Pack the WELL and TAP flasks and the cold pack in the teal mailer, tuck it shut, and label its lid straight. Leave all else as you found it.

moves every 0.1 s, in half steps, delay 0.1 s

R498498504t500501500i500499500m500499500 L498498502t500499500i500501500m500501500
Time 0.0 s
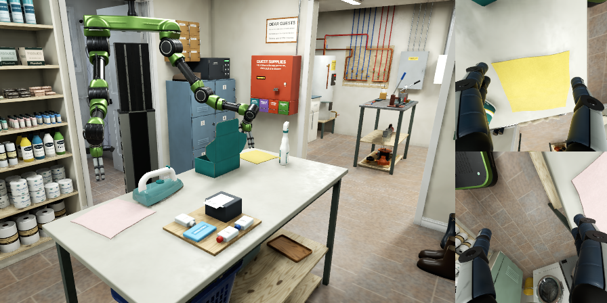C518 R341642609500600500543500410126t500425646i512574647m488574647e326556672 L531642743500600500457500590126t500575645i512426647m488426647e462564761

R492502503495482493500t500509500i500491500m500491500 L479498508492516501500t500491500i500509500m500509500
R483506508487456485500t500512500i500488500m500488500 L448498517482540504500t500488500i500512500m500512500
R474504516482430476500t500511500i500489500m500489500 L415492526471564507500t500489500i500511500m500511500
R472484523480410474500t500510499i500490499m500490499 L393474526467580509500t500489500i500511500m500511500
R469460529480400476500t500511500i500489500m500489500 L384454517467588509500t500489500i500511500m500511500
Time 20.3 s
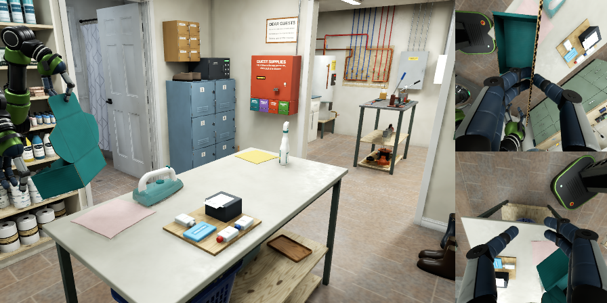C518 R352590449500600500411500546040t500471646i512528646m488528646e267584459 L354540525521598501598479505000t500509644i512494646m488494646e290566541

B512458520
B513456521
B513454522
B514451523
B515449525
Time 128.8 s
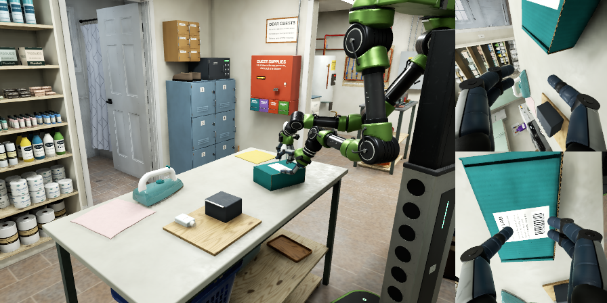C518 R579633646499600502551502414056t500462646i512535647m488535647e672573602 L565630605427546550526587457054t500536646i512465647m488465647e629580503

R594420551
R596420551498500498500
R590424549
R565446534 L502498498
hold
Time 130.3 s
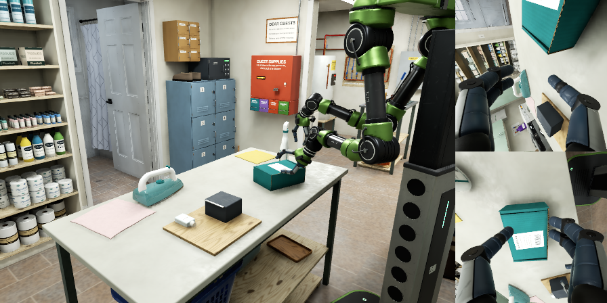C518 R600615658500600500551500414056t500463646i512536647m488536647e684578603 L565630605426546550525587457054t500536646i512465647m488465647e629580503

hold
hold
hold
hold
hold
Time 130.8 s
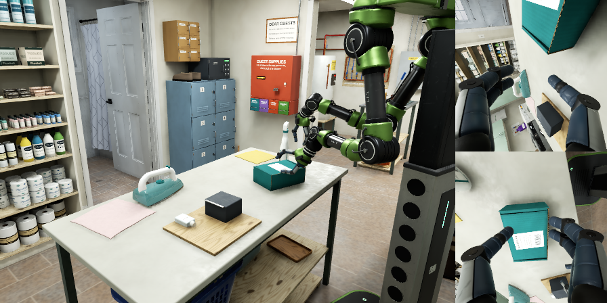C518 R600615658500600500551500414056t500463646i512536647m488536647e684578603 L565630605426546550526587457054t500536646i512465647m488465647e629580504

done
